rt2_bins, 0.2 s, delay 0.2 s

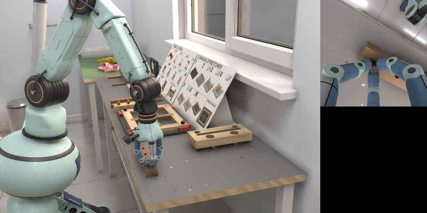R 276 -281 41, 1 0 -100, -1 100 0, 9, tips 0 -12 146, 11 7 146, -11 6 146. Base. Camera 74 -1296 585, 22 92 -32, 97 -25 -5

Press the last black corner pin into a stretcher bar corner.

0 133 142 149 128 128 128 243 128 128 128 128 128 128 128 128 128 128 128 128
